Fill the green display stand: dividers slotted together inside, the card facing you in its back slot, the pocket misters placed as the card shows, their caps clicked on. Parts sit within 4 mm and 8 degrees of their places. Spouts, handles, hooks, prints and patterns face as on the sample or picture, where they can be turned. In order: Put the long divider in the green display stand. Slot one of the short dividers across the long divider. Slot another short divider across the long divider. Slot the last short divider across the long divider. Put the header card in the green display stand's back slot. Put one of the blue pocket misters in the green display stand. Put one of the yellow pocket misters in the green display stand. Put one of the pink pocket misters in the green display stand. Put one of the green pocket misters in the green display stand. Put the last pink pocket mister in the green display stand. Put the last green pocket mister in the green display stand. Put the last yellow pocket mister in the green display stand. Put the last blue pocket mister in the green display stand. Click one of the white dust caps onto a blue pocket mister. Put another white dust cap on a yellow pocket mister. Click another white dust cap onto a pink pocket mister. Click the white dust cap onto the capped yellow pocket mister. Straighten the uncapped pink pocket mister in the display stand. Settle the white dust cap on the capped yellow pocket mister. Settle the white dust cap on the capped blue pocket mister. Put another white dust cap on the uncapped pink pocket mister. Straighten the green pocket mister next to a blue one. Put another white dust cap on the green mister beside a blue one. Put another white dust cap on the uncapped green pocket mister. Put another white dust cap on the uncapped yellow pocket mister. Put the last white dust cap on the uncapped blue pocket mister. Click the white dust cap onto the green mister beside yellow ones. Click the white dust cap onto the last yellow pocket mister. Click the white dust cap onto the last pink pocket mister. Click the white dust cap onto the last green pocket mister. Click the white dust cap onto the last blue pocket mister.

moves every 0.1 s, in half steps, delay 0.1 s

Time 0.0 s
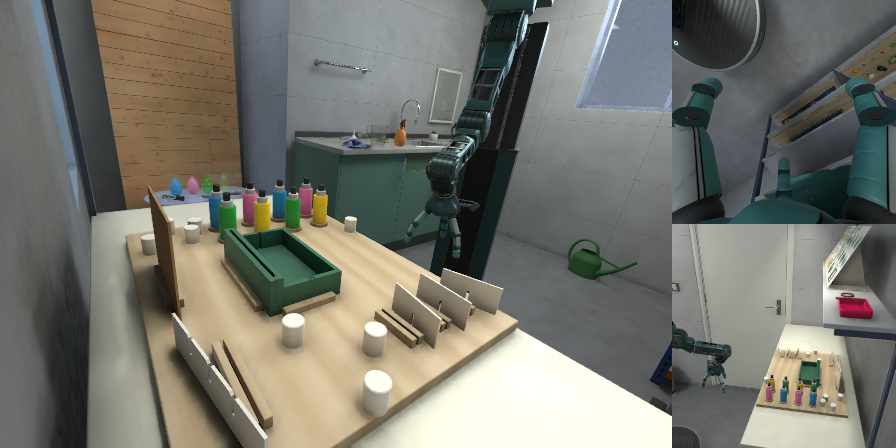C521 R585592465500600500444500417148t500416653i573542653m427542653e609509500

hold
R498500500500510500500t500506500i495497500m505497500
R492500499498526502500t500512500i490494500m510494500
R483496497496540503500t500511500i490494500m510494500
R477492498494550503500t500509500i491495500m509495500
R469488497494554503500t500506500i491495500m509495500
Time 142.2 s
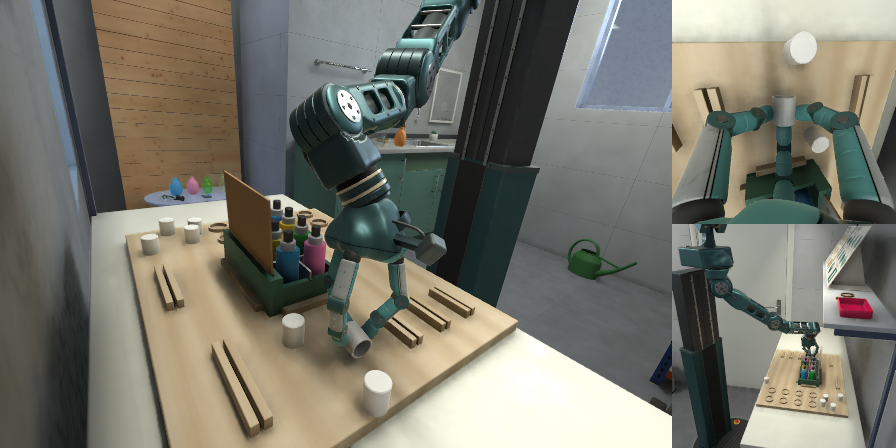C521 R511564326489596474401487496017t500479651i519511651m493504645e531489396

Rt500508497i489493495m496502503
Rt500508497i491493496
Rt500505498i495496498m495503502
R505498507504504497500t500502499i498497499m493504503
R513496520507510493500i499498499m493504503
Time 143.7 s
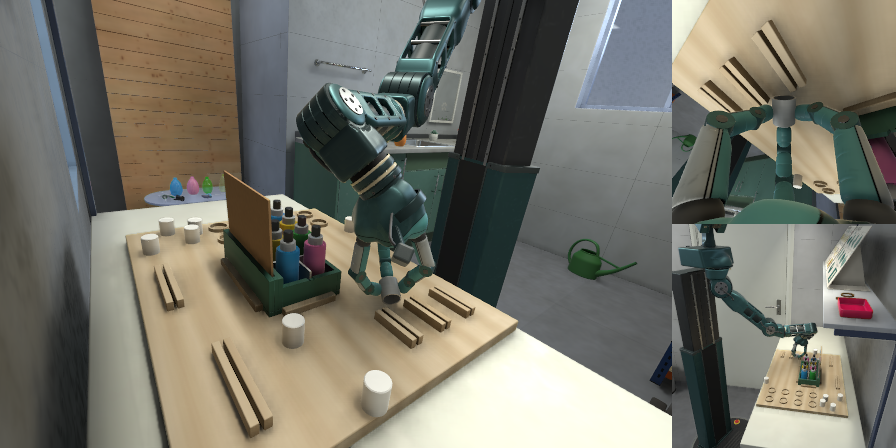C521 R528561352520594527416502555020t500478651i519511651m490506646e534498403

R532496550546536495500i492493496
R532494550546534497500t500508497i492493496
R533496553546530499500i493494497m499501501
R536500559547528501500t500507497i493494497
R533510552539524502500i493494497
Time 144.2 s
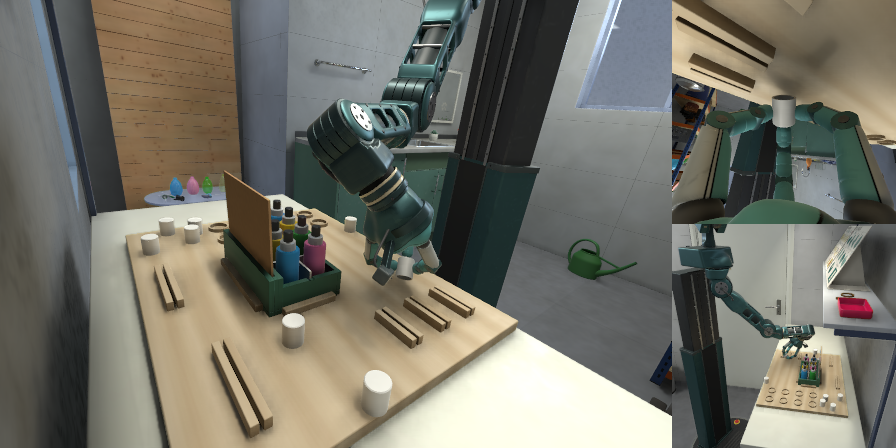C521 R536559365535577553435479573022t500478652i519511651m489506647e536500404

R521518533527516502500i493494497m499501501
R511518517514506502500t500506498i494494497m498501501
R505510505506502501500t500505498i494494497
Ri494494497
Ri494494497
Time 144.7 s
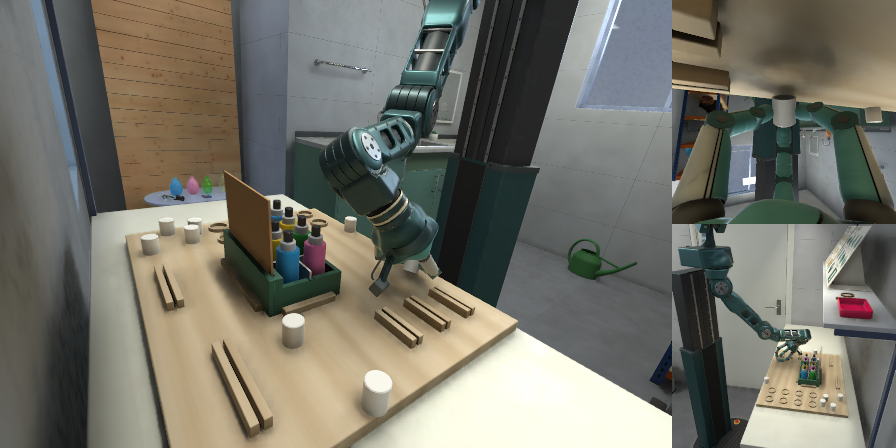C521 R542562374542564564445461574023t500478652i520511652m487507649e538502406

Ri494494497
R498502500i494494497
R498506500i494494497
R497508496i494494497
R497508492i494494497
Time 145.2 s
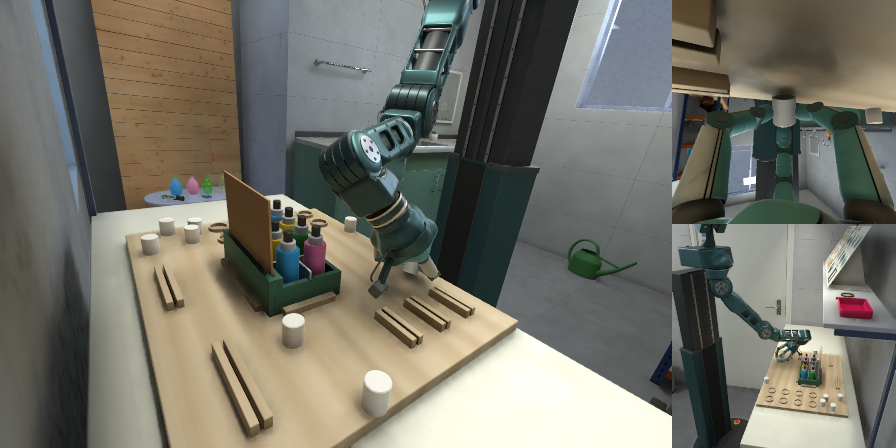C521 R542563374542564564445461574024t500478652i520511652m487508649e538502406

R494506491i494494497
R494508491i494494497
R495508493i494494497
Ri494494497
Rt500506498i494494497
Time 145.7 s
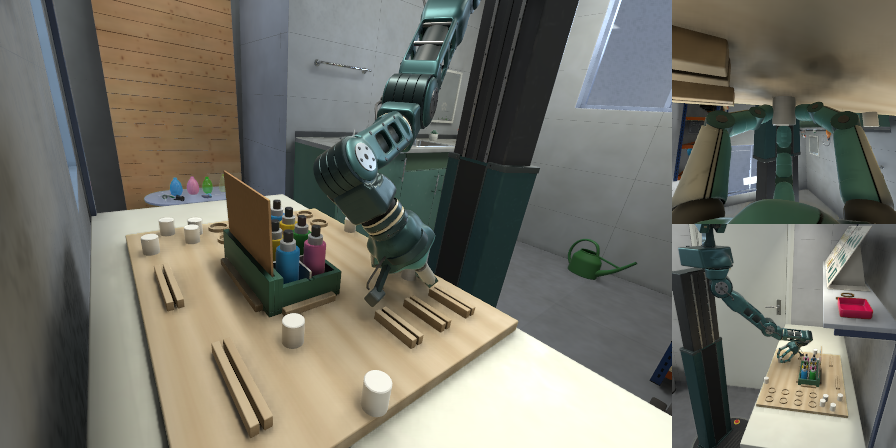C521 R540565372542564564445461574024t500478652i520511652m487508649e536498402

Ri494494497
Ri494494497
Rt500503499i497497499
Rt500500499i499500500
Rt500499500i501500500m499501500
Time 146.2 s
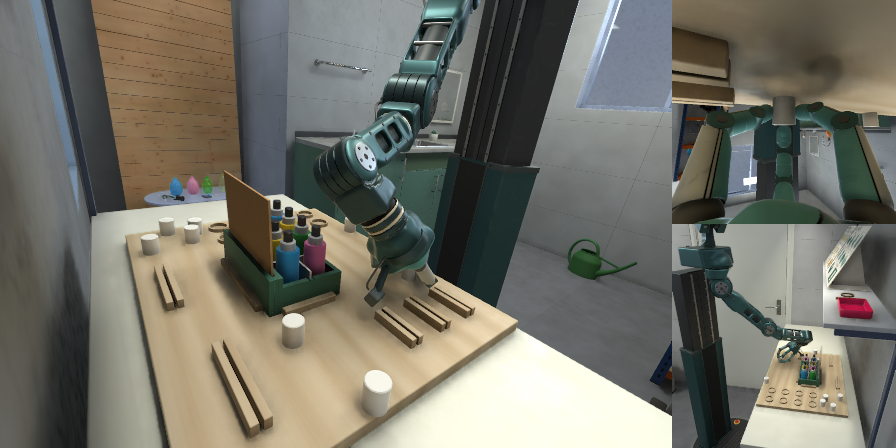C521 R540565372542564564445462574024t500477652i520511652m487508649e536498402

Rt500498500i501501500m498501500
Rt500498500i502501500m497502500
Rt500497500i502501500m497502500
Rt500494500i506503500m491505502
Rm491505503
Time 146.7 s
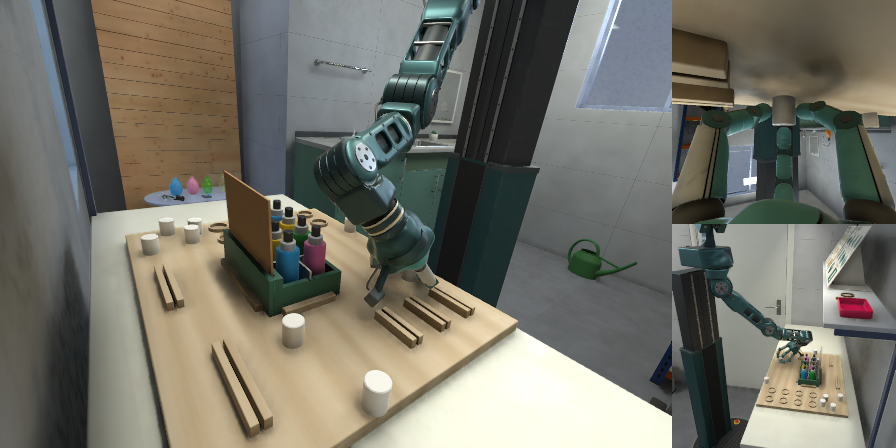C521 R540565372542564564445461574031t500474652i522513652m484509649e536498402

Rt500496501m491505503
hold
Rm497502501
hold
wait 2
R500494500m499501500
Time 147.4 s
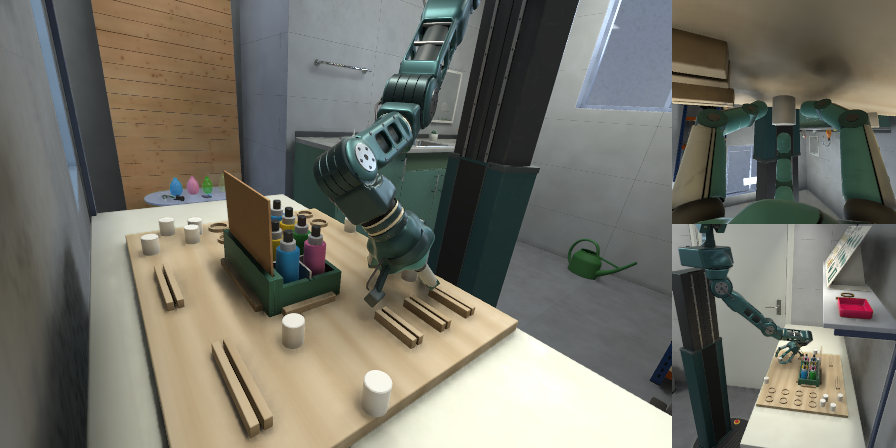C521 R540565372542564564445462574046t500469653i527516652m474515652e536498402

R500482500
R500474500
R500472500
R500480502
R500490502
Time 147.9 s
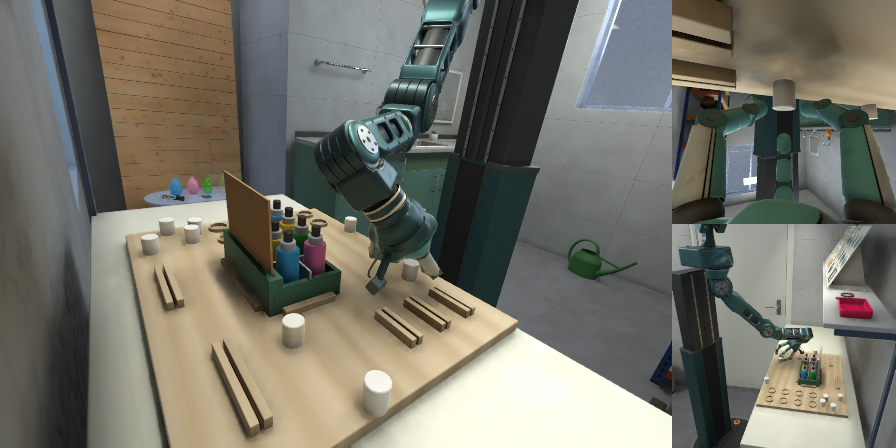C521 R540559372542564564445462574046t500469653i527516652m473516652e537500404

hold
hold
hold
R500498500487502510500t500504499i497498500m504498500
R502494502475506522500t500511497i488493496m512493496
R503492506468508529500t500502500i499500500m501499500
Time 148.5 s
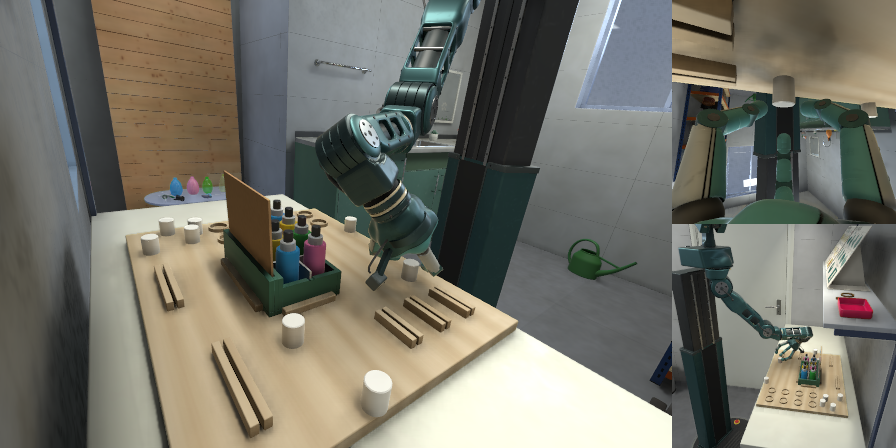C521 R540559371540568561447463576045t500469653i527515652m473516652e538502407

R503492506465510532500t500504499i494497498m506496498
R503494506464512530500t500497501i503502502m497502502
R503498504464512530500
R502502502462512530500t500498501
R503504504460512531500
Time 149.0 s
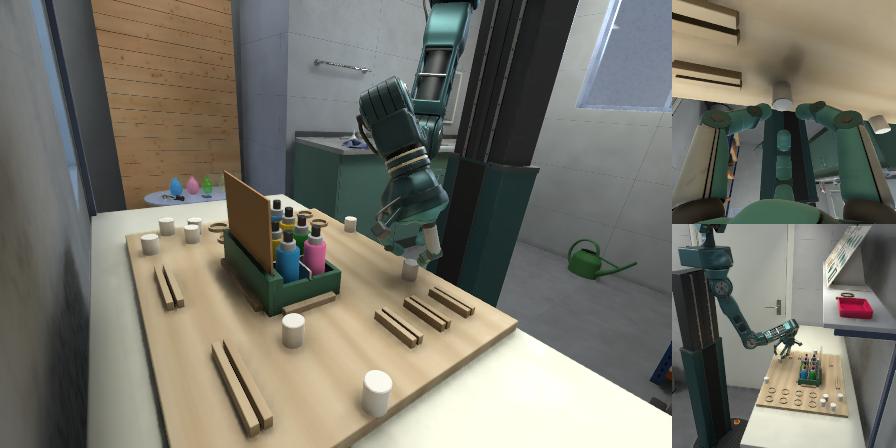C521 R540558372521592532464477591035t500474652i522513652m478513652e550516427

R503504504464512526500
R503506504471510519500
R500506502483504511500
hold
hold
